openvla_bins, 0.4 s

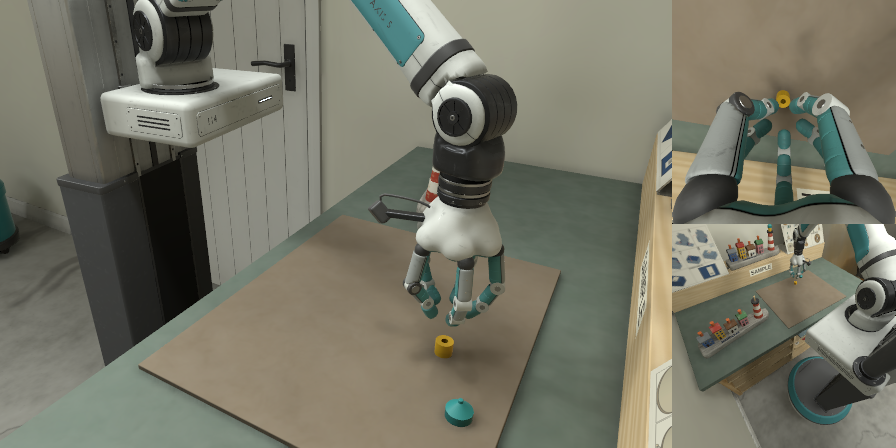R 146 103 660, -1 89 45, 95 -14 29, 33, tips 0 -24 147, 23 -7 147, 14 20 147, -14 20 147, -23 -7 146. Base. Camera 1292, 1 -90 -44

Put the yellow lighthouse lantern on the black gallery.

128 129 127 128 128 128 53 128 128 128 128 128 128 128 128 128 128 128 128 128 128 128 128 128 128
